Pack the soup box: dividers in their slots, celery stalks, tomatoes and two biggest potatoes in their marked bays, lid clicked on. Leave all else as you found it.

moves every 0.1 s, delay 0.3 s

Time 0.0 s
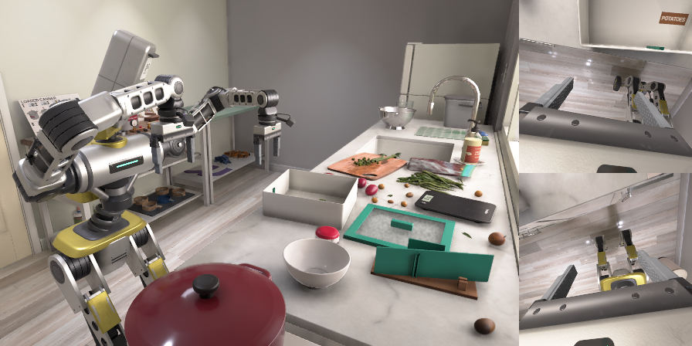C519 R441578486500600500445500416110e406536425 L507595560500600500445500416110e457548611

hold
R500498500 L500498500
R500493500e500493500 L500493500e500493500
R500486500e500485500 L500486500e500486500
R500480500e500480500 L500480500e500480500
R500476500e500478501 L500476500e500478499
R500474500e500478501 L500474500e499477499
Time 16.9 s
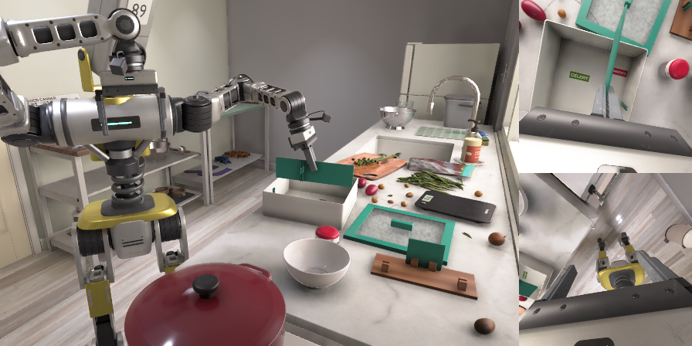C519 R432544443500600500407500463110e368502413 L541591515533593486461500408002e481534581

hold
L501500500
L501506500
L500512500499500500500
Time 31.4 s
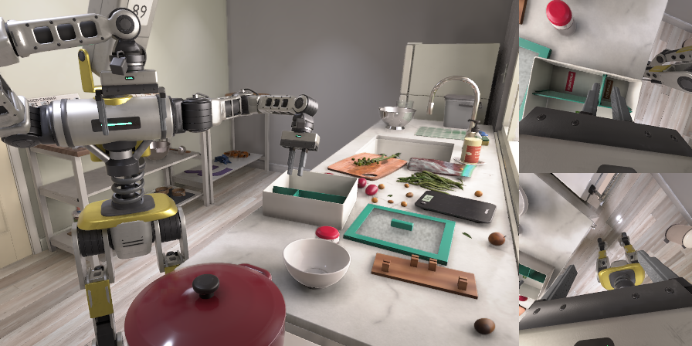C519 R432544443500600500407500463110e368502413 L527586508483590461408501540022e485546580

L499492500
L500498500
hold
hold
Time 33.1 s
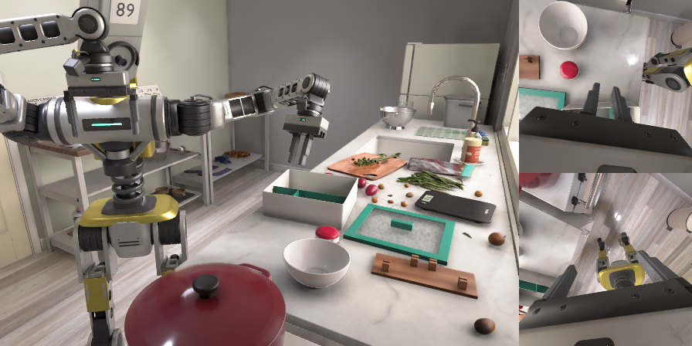C519 R415544436500600500401500488110e342502425 L524574474473590466422500563022e505544549

B500500420
B500500421
B500500423
B500500425
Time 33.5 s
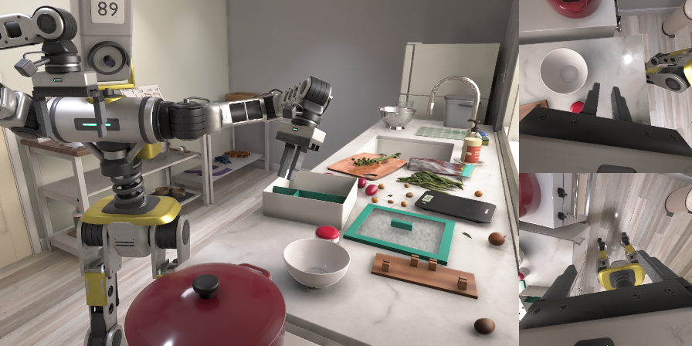C519 R398544434500600500401500512110e325502441 L513574444466590474439500579022e513544522

B500500429
B500500434
B500500440
R500500500 B500500447
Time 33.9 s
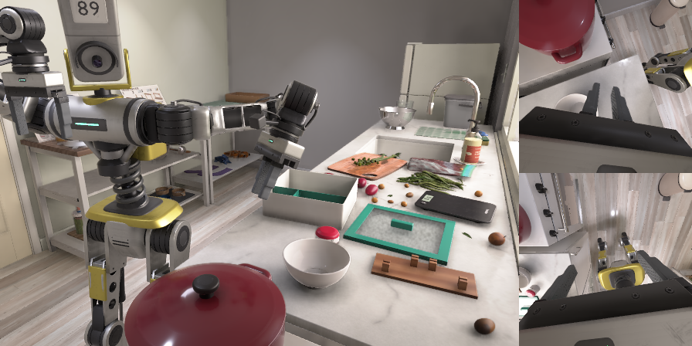C519 R382544435500600500406500535110e313502459 L496574419461590482459500591022e515544495

L501500501 B500500455
B500500464
B500500473
B500500482
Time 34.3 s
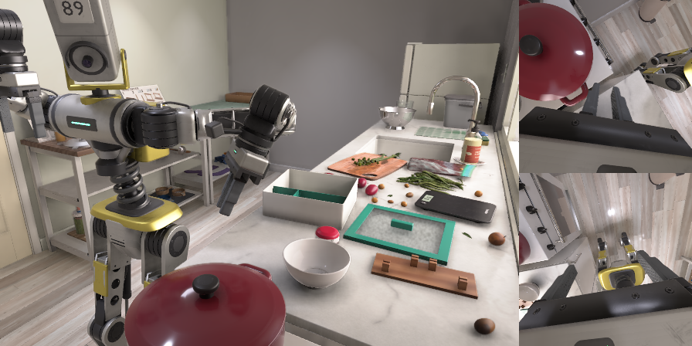C519 R370544439500600500414500551110e307502473 L479574403458590490476500597022e512544476

R501500499 L501500500
B496500499
B488500501
B478500500
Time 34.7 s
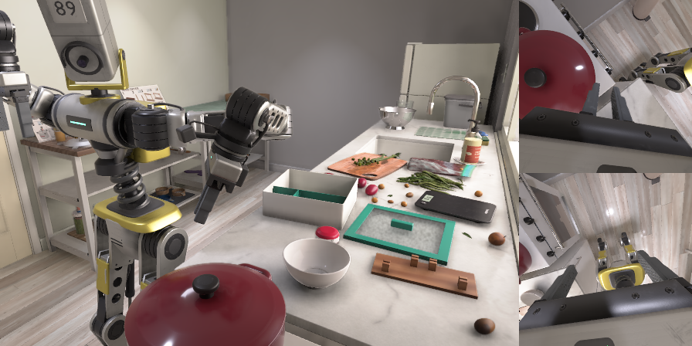C519 R365544441500600500418500557110e305502478 L472574397458590493483500599022e510544469

B469500500
B460500501
B452500501
B445500501
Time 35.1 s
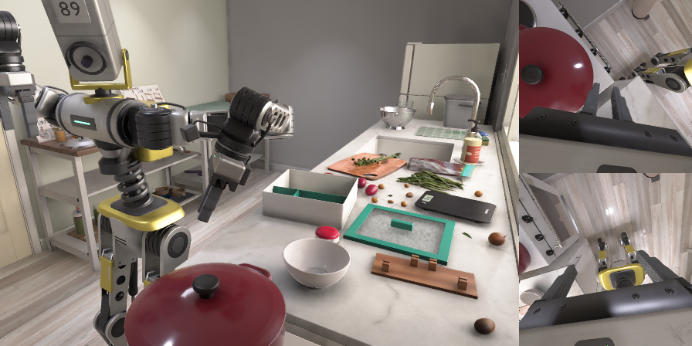C519 R369544446500600500418500557110e310502485 L476574403458590493483500599022e515544477

B440500501
B436500501
B433500501
B432500501
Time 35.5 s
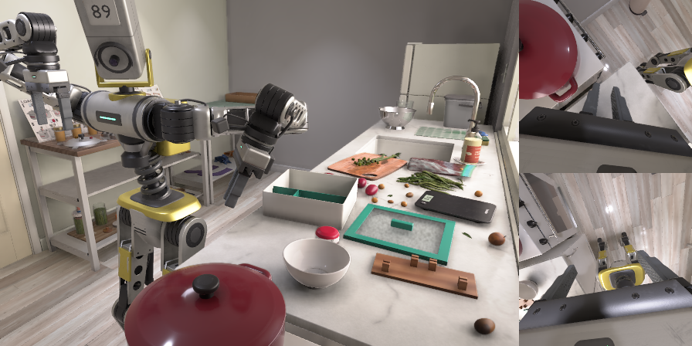C519 R382544464500600500418500557110e324502504 L489574421458590492483500599022e528544496

B433500501
B435500501
B438500501
L500500500 B442500501
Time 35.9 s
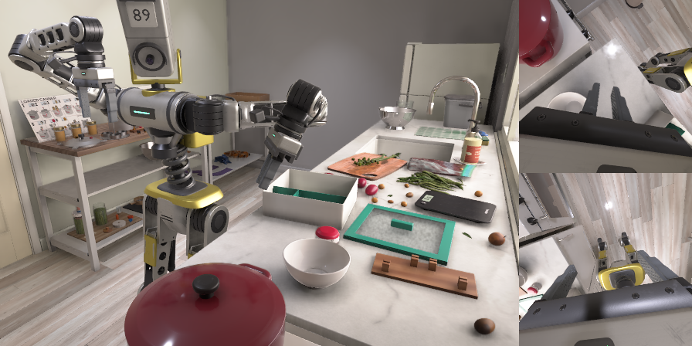C519 R399544489500600500417500556110e340502528 L506574446458590492483500598022e545544521

B448500501
B455500501
B463500501
B472500501
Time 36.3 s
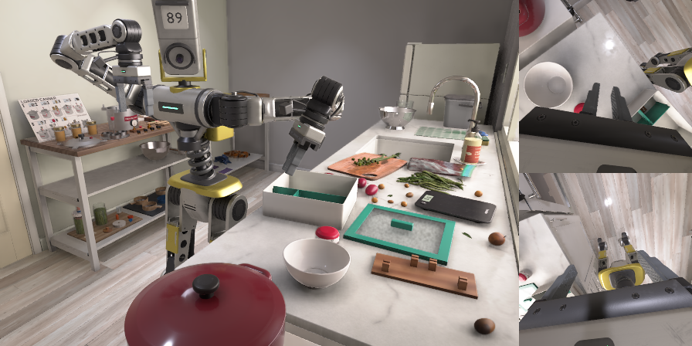C519 R414544511500600500417500556110e355502549 L521574468458590492482500598022e559544543

B482500500
B491500500
B498500503
B501500511
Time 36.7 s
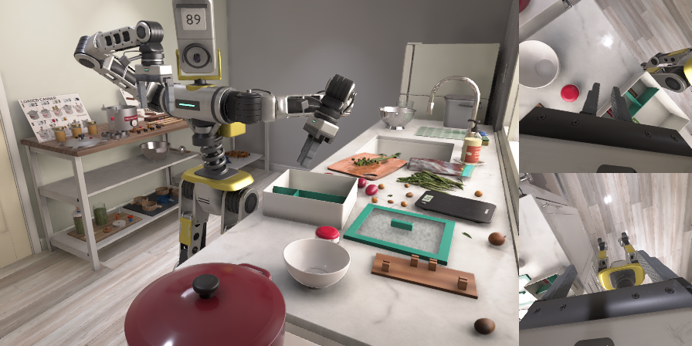C519 R423544523500600500417500556110e362502560 L530574481458590492482500598022e567544554

B501500521
B500500531
L501500501 B499500540
L501500501 B499500549
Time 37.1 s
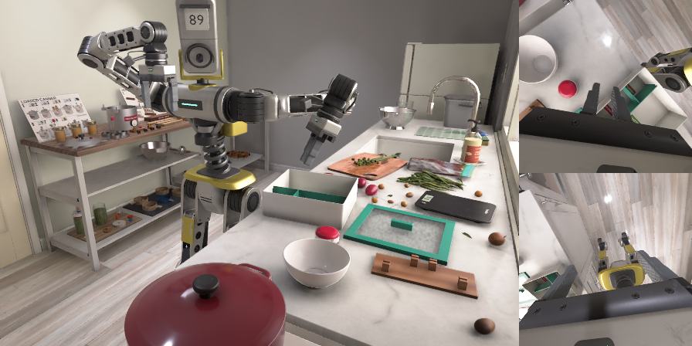C519 R425544523500600500416500554110e363502557 L532574483458590491480500598022e568544558

B499500557
R501500500 B500500563
B500500568
L501500500 B500500573
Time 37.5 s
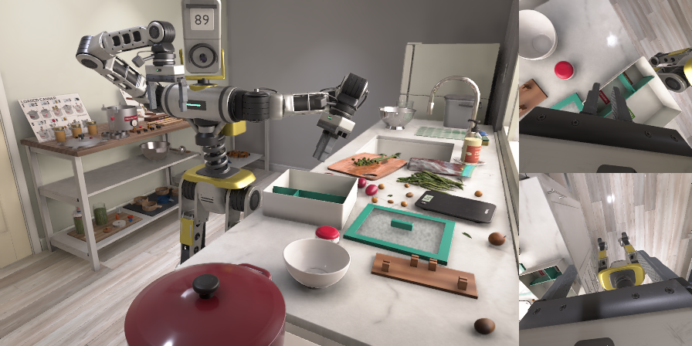C519 R433544520500600500410500543110e369502545 L546574495460590486467500594022e571544575

B500500577
B500500579
B500500580
B500500579
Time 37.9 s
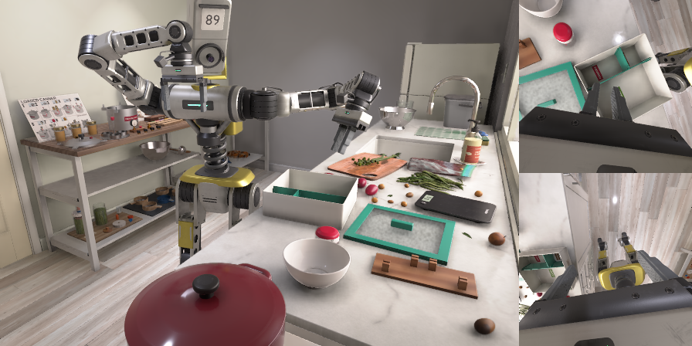C519 R448544517500600500403500522110e380502527 L563574517463590477448500585022e571544601

B500500577
B500500574
B500500571
B500500566
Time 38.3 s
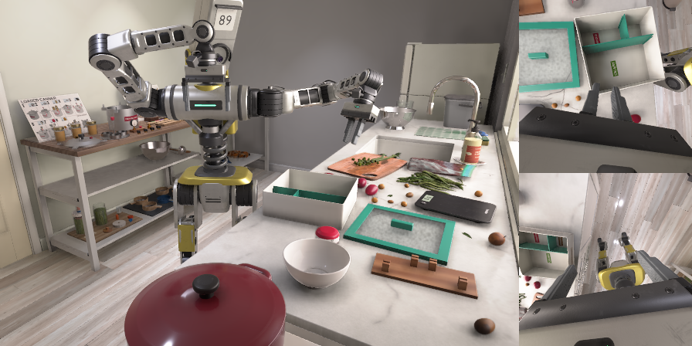C519 R465544518500600500400500498110e397502511 L577574545470590469429500570022e564544629

B500500559
B500500551
L499500499 B500500543
B500500534
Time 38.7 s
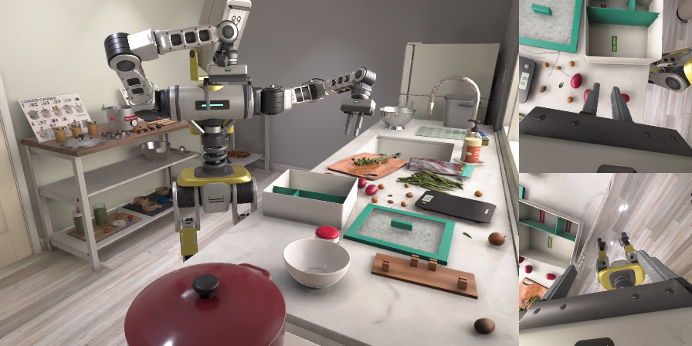C519 R479544522500600500403500477110e413502501 L583574572477590463416500554022e553544650

B500500525
L500500499 B500500515
R499500499
L500500499
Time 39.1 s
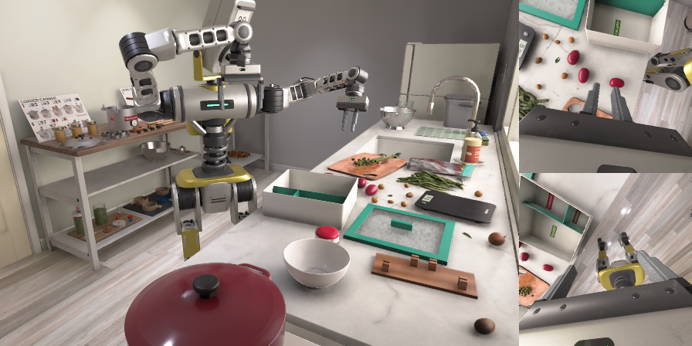C519 R487544525500600500406500466110e423502497 L584574588482590461410500543022e545544660

hold
hold
hold
L505503506501501500513
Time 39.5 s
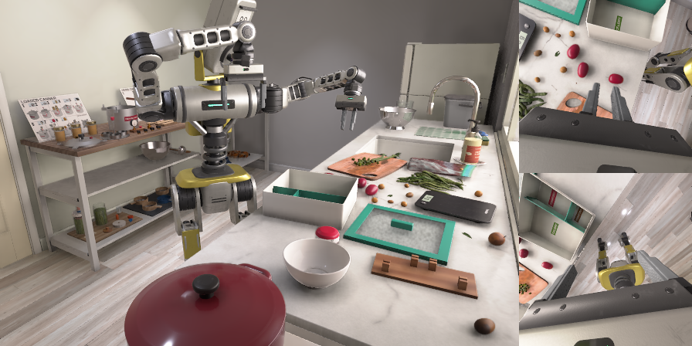C519 R488544526500600500407500464110e423502497 L584574589482590461409500541022e545544661

L512507513502503499500
L521512523504506498500
L528516531506507497500
L531519535507508496500
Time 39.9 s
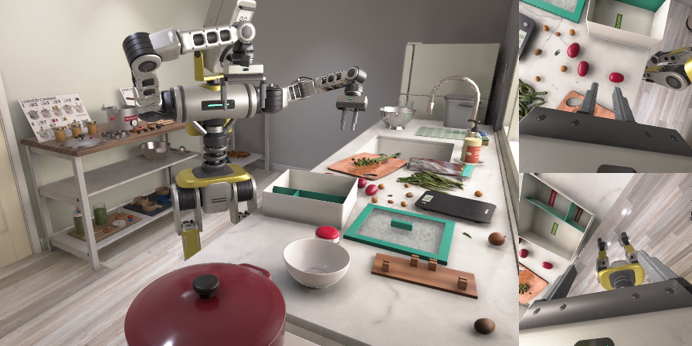C519 R488544526500600500407500464110e423502497 L586576592482591462410500543035e545544661

L532520537507509496500
L533519537507509495500
L534519537506508495500
L534519537506509495500
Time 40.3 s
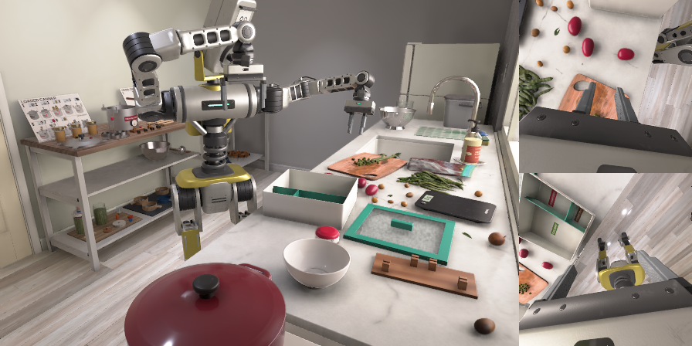C519 R488544526500600500407500464110e423502497 L599583607482595473416500554035e548543659

L534519537507509495500
L534519536506509494500
L534519536506508494500
L534519537506508494500
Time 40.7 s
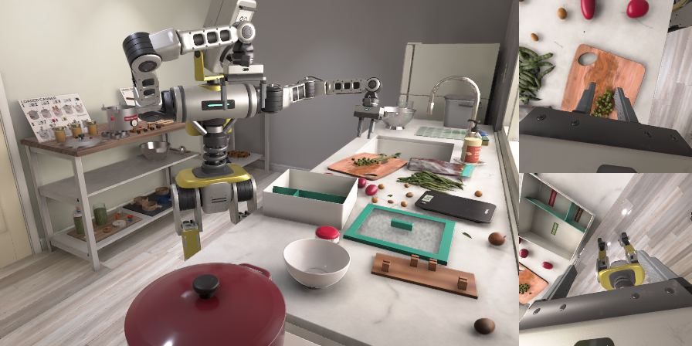C519 R488544526500600500407500464110e423502497 L613592623486598484424500565035e553542656

L535519536506509493500
L534518534505509493500
L532516532504508494500
L524512524504505495500
